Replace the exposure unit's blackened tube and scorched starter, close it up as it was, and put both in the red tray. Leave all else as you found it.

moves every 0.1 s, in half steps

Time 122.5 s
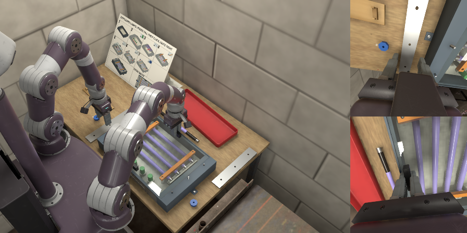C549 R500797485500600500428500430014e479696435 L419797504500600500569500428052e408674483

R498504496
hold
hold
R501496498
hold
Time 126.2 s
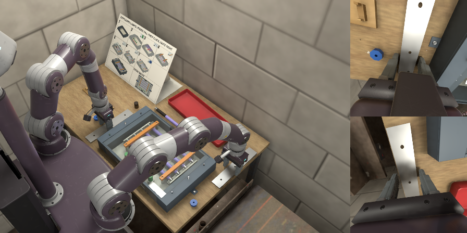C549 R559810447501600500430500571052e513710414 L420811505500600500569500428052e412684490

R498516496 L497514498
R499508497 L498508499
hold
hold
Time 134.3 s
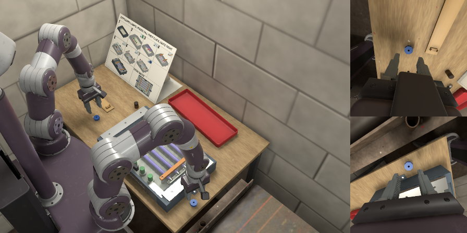C549 R518795409500600501413501451045e492674393 L406795519500600499572500569045e398675490

hold
hold
R501526498500518500500 L501526498500506500500
R503552495498532499500 L503554499501510498500
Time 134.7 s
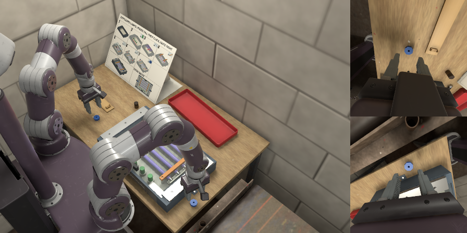C549 R518796409500600501411501455045e493675394 L406797519500600500573500568045e399676491

R502566497498526499500 L503566499501508498500
R501562498 L501562498
R497546498 L498546496
R496530495 L498530496
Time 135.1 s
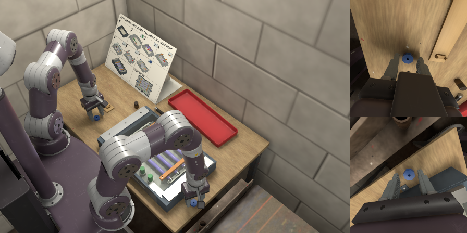C549 R518809408500600500406500465045e499685397 L407809519500600499576500565045e400686497

R499516497 L498514496
R499506497501500498472 L498506499502500501472
hold
R498500499
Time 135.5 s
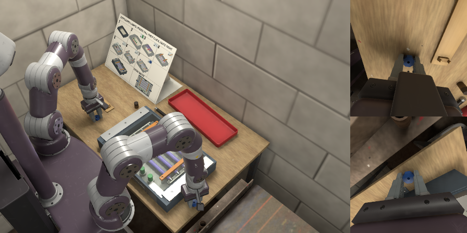C549 R518811408501600501406501465027e500687398 L406812519500600500576500565027e401688498

R498500499
R498498499
R498488499 L499490497
R498474499 L499478497
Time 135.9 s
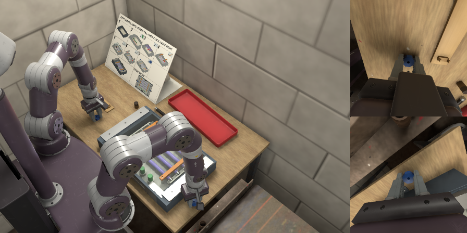C549 R518811408501600501406501465027e500686398 L406811519500600500576500565027e401687498

R499446497 L499456497
R500420500 L498434499
R498408503499494502500 L498414499
R494414508499484502500 L504410493498496499500
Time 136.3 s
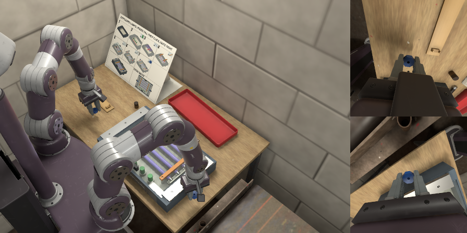C549 R518794409502600500407502463027e493675394 L406796519500600501575499566027e399677491

R494442520499452502500 L528430483498472499500
R493472529501418503500 L553458470497446501500
R495492537501400503500 L574482460497426501500
R491498539500398500500 L587494455500414500500
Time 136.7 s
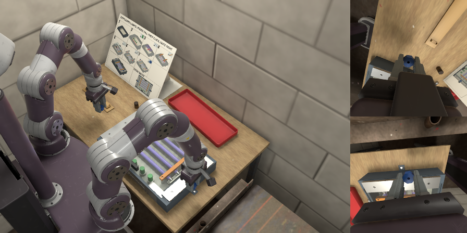C549 R517789415500600500443500418027e488670395 L418789512499600500543500590027e403670483

R488498540500398500500 L591498450501410498500
R488498540502398501500 L590498447499410497500
R488498540502398501500 L587498447499410497500
R489500536503402499500 L585500451499414497500
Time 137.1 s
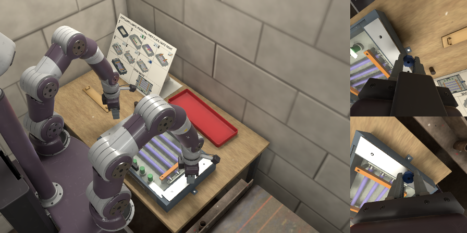C549 R514789424501600500514500401027e486671400 L437788502499600501480499598027e414670477

R492506531503422499500 L565508464499434497500
R493512522503448499500 L540512476498458499500
R494510513500474500500 L518510488498480499500
hold
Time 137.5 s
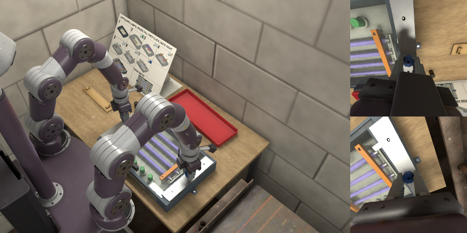C549 R513791428501600500545500411027e486673403 L444790498500600500455500589027e421672475

L499500497
hold
hold
hold
R498504499500498500500 L498506499
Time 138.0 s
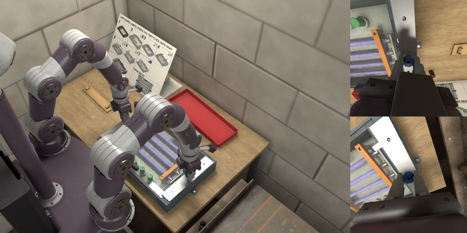C549 R513791428501600500545500411027e486673403 L444790498500600500455500589027e421672475

R498512496 L498514499501500498500
R498516496 L498518499
R498514499503508499500 L498516499501508498500
R498508499503546499500 L498508499500548500500
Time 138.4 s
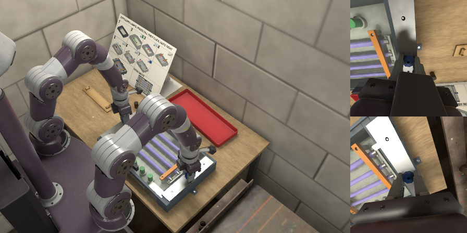C549 R513793428501600501544500410027e488675404 L444794498500600500457500590027e422674476

R498504499501590498500 L498504499500590500500
R497504501500614500500 L500504500500612500500
R497504501500618500500 L500504500500618500500
R497504501500618500500 L500504500501618498500
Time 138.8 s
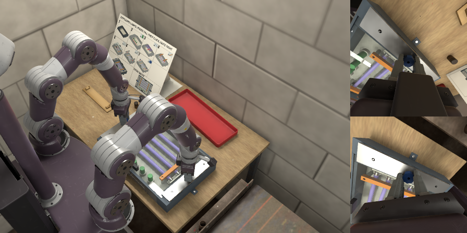C549 R513793428501600501484501401027e488675405 L444794498500600500517500599027e422674476

R497504501500618500500 L500504500500618500500
R497504501500618500500 L500504500500618500500
R499504502500618500500 L501504498500620500500
R499504502500620500500 L501504498500620500500
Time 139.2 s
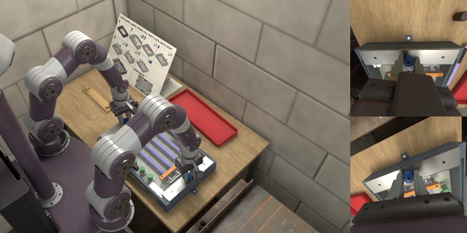C549 R513794428501600500411501455027e488675405 L444794498500600500590500544027e422674476

R499504502502618501500 L501504498500618500500
R499504502502618501500 L501504498500618500500
R500504500500618500500 L501504498500620500500
R500504500500618500500 L501504498500618500500
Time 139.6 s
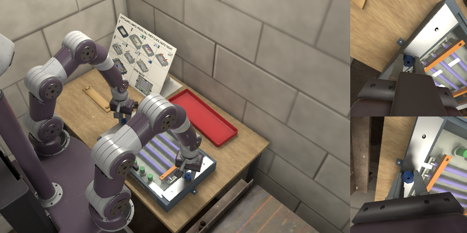C549 R513794428501600500407501538027e488675405 L444794498500600500592500461027e422674476

R502504501500618500500 L501504498500618500500
R502504501501618498500 L501504498500618500500
R502504501501618498500 L501504498500620500500
R500504500500618500500 L502504497500618500500
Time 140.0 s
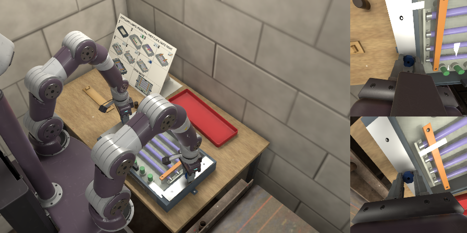C549 R513794428500600500466500594027e488675405 L444794498500600500532500405027e422674476

R501504498500620500500 L502504497500618500500
R501504498501620498500 L502504497500620500500
R501504498501618498500 L501504498500618500500
R501504498500618500500 L499504497500618500500
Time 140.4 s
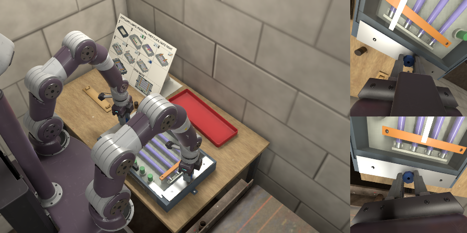C549 R513794428500600500549499587027e488675405 L444794498500600500450500413027e422674476

R501504498500618500500 L499504497500618500500
R499504497501620498500 L499504497500620500500
R499504497501618498500 L499504497500618500500
R499504497500618500500 L499504497500618500500
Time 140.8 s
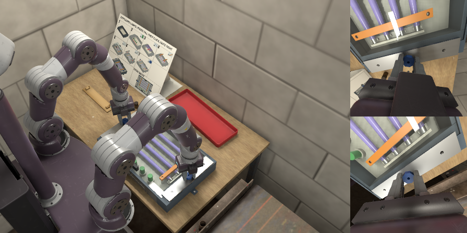C549 R513794428500600501598499521027e488675404 L444794498500600500402500480027e422674476

R499502497500614500500 L499502497500614500500
R499498497500590500500 L499498497500592500500
R499494497500562500500 L499494497500562500500
R499494497500532500500 L499492497500532500500
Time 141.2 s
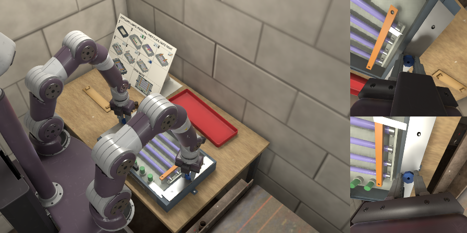C549 R513794428500600501592500462027e488675404 L444794498500600500408500540027e422674476

hold
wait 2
R498498496 L498498496
hold
hold
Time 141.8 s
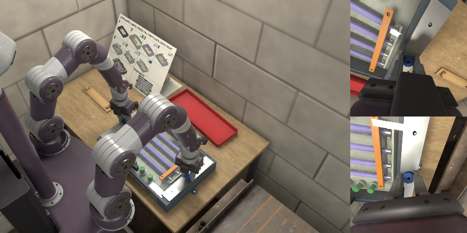C549 R513794428501600501589500454027e488675404 L444794498500600500412500548027e422674476

hold
R499498497 L499498497
hold
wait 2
R499498497500500500512 L499498497500500500512
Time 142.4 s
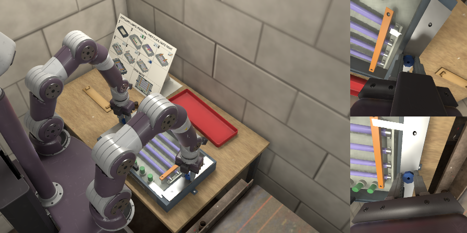C549 R513794428501600501589500454027e488675404 L444794498500600500412500548027e422674476

hold
hold
L498498499
R497500501500490500500 L497498501500490500500
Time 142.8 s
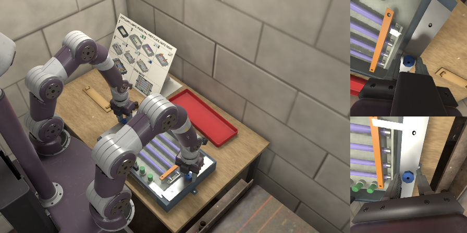C549 R513794428500600501589500454039e488675404 L444794498500600500412500547039e422674476

R497500501500450500500 L498500499500450500500
R499500502500410500500 L501500498500410500500
R500498500500390500500 L501500498500390500500
R498498499500388500500 L498498499500386500500
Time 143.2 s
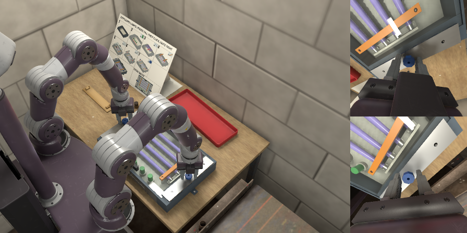C549 R513794428500600501599500516039e488675405 L445794498500600500401500486039e422674476

R497498498500388500500 L498498499500386500500
R497500498500386500500 L498498499500386500500
R498500499500386500500 L498498499500388500500
R499498497500386500500 L498498499500388500500
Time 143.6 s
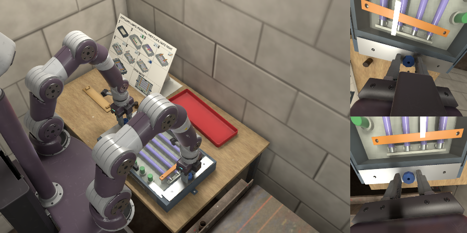C549 R513794428501600500555499583039e488675405 L444794498500600500443500418039e422674476

R499498497502388501500 L498498499500386500500
R498498499500388500500 L499500497500386500500
R498498499500388500500 L499500497500388500500
R500498500500388500500 L498498499499388502500
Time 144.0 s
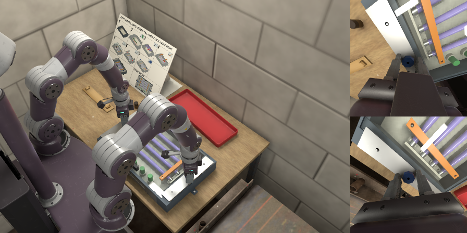C549 R513794428500600501478500597039e488675405 L444794498500600500521500402039e422674476

R498500499500386500500 L498498499500386500500
R498500499500386500500 L498498499500386500500
R499498497500386500500 L498498499500388500500
R499498497500388500500 L498498499500388500500
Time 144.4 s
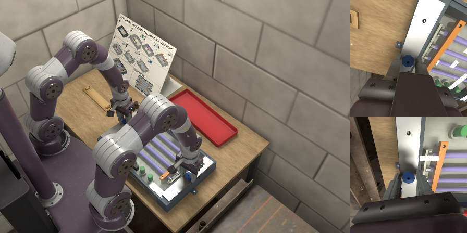C549 R513794428500600501413500550039e488675405 L444794498500600500586500449039e422674476

R498498499498388499500 L499498497500388500500
R498498499498386499500 L499498497500386500500
R498498499500386500500 L498498499501386498500
R498498499500388500500 L498500499501386498500
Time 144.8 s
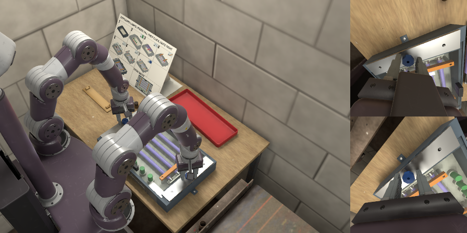C549 R513794428501600500404501470039e488675405 L444794498500600500596500529039e422674476

R500498500501388498500 L498500499500388500500
R500498500501386498500 L498498499500388500500
R498498499500386500500 L498498499500388500500
R498498499500388500500 L498498499501386498500
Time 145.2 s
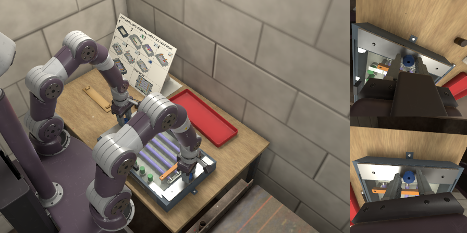C549 R513794428501600501448501415039e488675405 L444794498500600500554500584039e422674476

R499500497500388500500 L498498499501386498500
R499500497500394500500 L498498499500394500500
R498498499500416500500 L499498497500416500500
R498498499500444500478 L500498500500444500478
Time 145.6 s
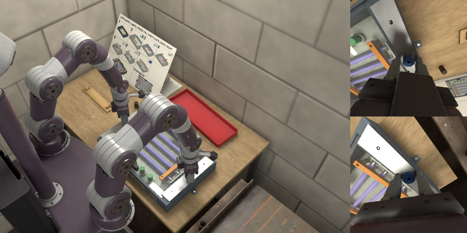C549 R513794428501600501523501403039e488675405 L444794498501600500478500598039e422674476

R498498499500472500500 L498500499500472500500
L498500499
hold
hold
hold
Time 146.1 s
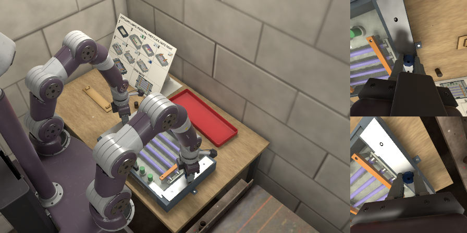C549 R513794428501600501530500405027e488675405 L444794498501600500471500596027e422674476

R498498499501546498500 L499500497500546500500
R498498499501592498500 L499500497500592500500
R498498499500612500500 L499500497500614500500
R498498499500614500500 L498500499500614500500
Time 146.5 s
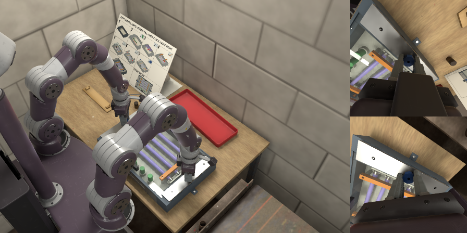C549 R513794428501600501479501402027e488675405 L444794498500600500522500598027e422674476

R498498499500614500500 L498500499500614500500
R498498499500612500500 L498500499500614500500
R498498499500612500500 L498500499500614500500
R498498499500612500500 L498500499500612500500
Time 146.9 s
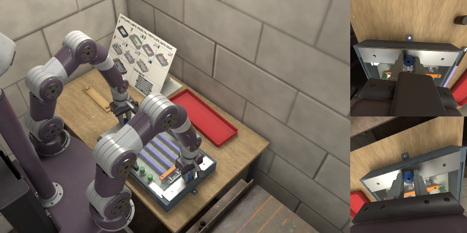C549 R513794428501600500414501449027e488675405 L444794498500600500587500550027e422674476

R500498500500614500500 L500500500500614500500
R500498500500614500500 L500500500500614500500
R500498500500614500500 L500500500500614500500
R500498500500614500500 L500500500500614500500
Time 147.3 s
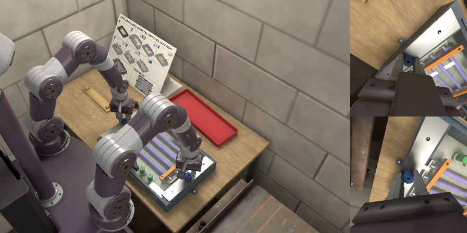C549 R513794428501600500404501528027e488675405 L444794497500600500596500471027e422674476

R500498500500614500500 L500500500500614500500
R500498500500614500500 L500500500500614500500
R500498500500614500500 L501500498500614500500
R500498500500614500500 L503500499500612500500
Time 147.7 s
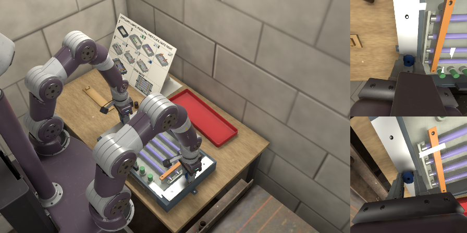C549 R513794428500600500455500589027e489675405 L444794498500600500544500410027e422674476

R500498500500612500500 L503500499500612500500
R500498500500612500500 L501500498500614500500
R500498500500614500500 L501500498500614500500
R500498500500614500500 L502500497500614500500
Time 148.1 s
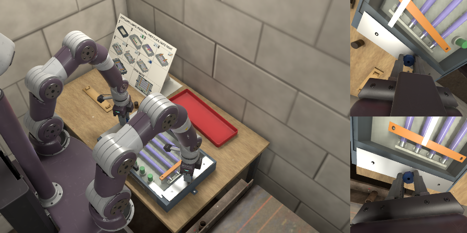C549 R513794428500600501535499594027e489675405 L444794498500600500464500407027e422674476

R500498500500612500500 L502500497500614500500
R500498500500614500500 L502500497500614500500
R500498500500614500500 L502500497500614500500
R498498499500614500500 L502500497500614500500
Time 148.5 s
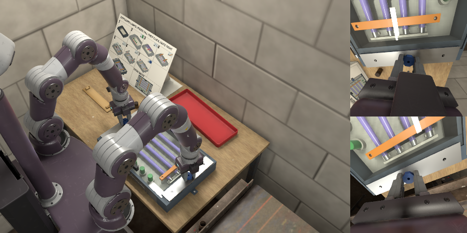C549 R513794428500600501592499539027e489675405 L444794498500600501407500462027e422674476

R498498499500614500500 L501500496500614500500
R498498499500610500500 L501500496500608500500
R498498499500586500500 L501500496500586500500
R498498499500558500512 L501500496500560500512
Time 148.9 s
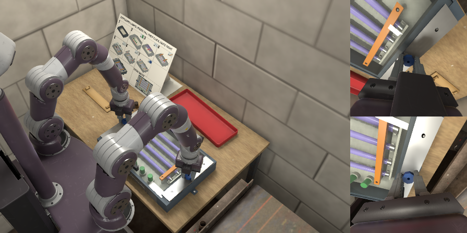C549 R513794428501600501594500466027e489675405 L444794498500600501406500535027e422674476

R498498499500530500500 L501500496500530500500
L499498497500510500500
hold
hold
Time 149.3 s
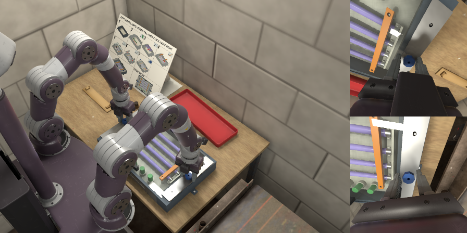C549 R513794428501600501589500454039e489675405 L444794498500600500412500548039e422674476

hold
hold
R498500499500456500500 L498498499500454500500
R498498499500410500500 L498500499500408500500
R498498499500388500500 L498500499500388500500
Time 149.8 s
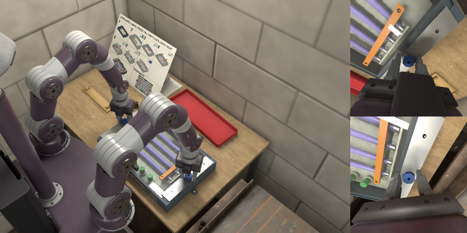C549 R513794428500600501599500483039e489675405 L444794498500600500402500518039e422674476

R499498497500386500500 L498498499500388500500
R499500497500386500500 L498498499500388500500
R498498499502386501500 L498498499500386500500
R498498499502388501500 L498498499500386500500
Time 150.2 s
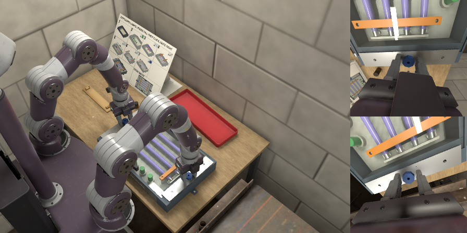C549 R513794428500600501579499561039e489675405 L444794498500600500420500440039e422674476

R498498499500388500500 L498498499500386500500
R498500499500386500500 L499498497500388500500
R498498499500386500500 L499500497500388500500
R499498497500386500500 L498500499499386502500
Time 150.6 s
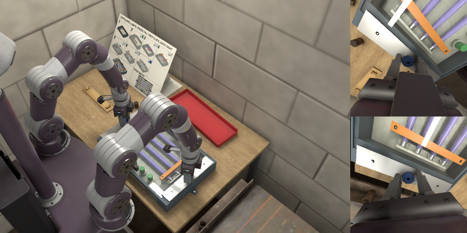C549 R513794428500600501510499600039e489675405 L444794498500600500489500401039e422674476

R499498497500388500500 L498498499500386500500
R498500499500388500500 L500498500500386500500
R498498499500386500500 L498498499500388500500
R498498499500386500500 L498498499500388500500
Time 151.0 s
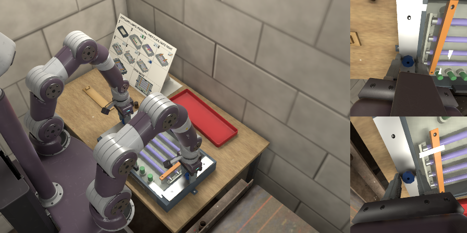C549 R513794428500600500434500575039e489675405 L444794498500600500565500424039e422674476

R498498499500388500500 L499498497500386500500
R498498499501388498500 L499498497500386500500
R498498499501388498500 L498498499500388500500
R499498497500386500500 L498498499501388498500
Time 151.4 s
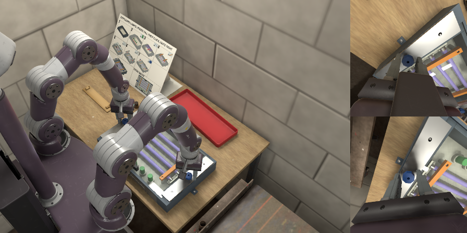C549 R513794428501600501400501503039e488675405 L444794498500600500600500496039e422674476

R500500500498386499500 L498498499501388498500
R500500500500388500500 L498500499500386500500
R498498499500388500500 L498500499500386500500
R499498497501386498500 L500498500500386500500
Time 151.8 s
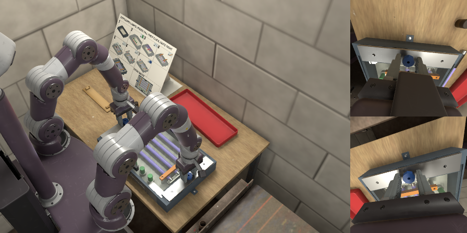C549 R513794428501600500429501429039e489675405 L444794498500600500571500570039e422674476

R498498499501386498500 L499498497501388498500
R498498499500388500500 L498498499501388498500
R498498499500392500500 L498498499500392500500
R500498500500414500500 L498498499500414500500
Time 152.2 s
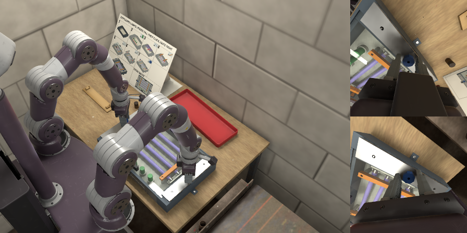C549 R513794428501600501503501400039e489675405 L444794498501600500498500600039e422674476

R498498499500442500478 L498498499500442500478
R498498499501470498500 L498498499500470500500
hold
hold
